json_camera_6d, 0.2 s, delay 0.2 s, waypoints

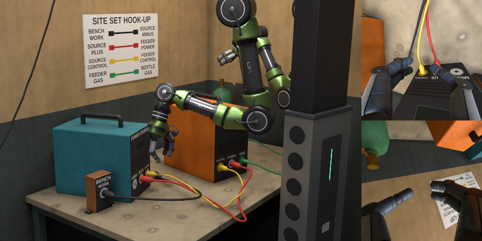R 186 -269 2283, -80 54 25, -30 1 -95, 31, tips 0 -24 129, 12 24 130, -12 24 130. L -69 131 1797, 11 88 47, -60 43 -68, 34, tips 0 26 145, 12 -25 146, -12 -25 147. Base. Camera 712, 0 -97 -24
{"right": {"position": [0.186, -0.269, 2.283], "rotation": [0.520, 0.839, -0.159, -0.300, 0.006, -0.954], "gripper": 0.031, "thumb": [0.000, -0.024, 0.129], "index": [0.012, 0.024, 0.130], "middle": [-0.012, 0.024, 0.130]}, "left": {"position": [-0.069, 0.131, 1.797], "rotation": [0.793, 0.208, -0.573, -0.600, 0.429, -0.675], "gripper": 0.034, "thumb": [0.000, 0.026, 0.145], "index": [0.012, -0.025, 0.146], "middle": [-0.012, -0.025, 0.147]}, "base": [0.000, 0.000, 0.000]}

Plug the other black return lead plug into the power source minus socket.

{"right": {"position": [0.186, -0.269, 2.283], "rotation": [0.521, 0.839, -0.159, -0.300, 0.006, -0.954], "gripper": 0.030, "thumb": [0.000, -0.024, 0.129], "index": [0.012, 0.023, 0.130], "middle": [-0.012, 0.024, 0.130]}, "left": {"position": [-0.031, 0.127, 1.906], "rotation": [0.675, 0.304, -0.672, -0.728, 0.424, -0.540], "gripper": 0.035, "thumb": [0.000, 0.025, 0.145], "index": [0.012, -0.025, 0.146], "middle": [-0.012, -0.025, 0.147]}, "base": [0.000, 0.000, -0.001]}
